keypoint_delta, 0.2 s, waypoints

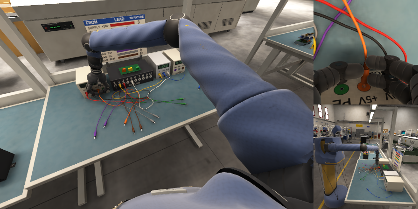R -414 590 634, -26 97 -4, -88 -25 -41, 3, tips 0 -14 159, 15 9 160, -15 13 161. Base. Head -15 48. Camera 641, 0 75 67, 100 0 0

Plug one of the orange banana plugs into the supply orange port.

R496500508495500500503502503t500518488i500486491m500483490 B500500500
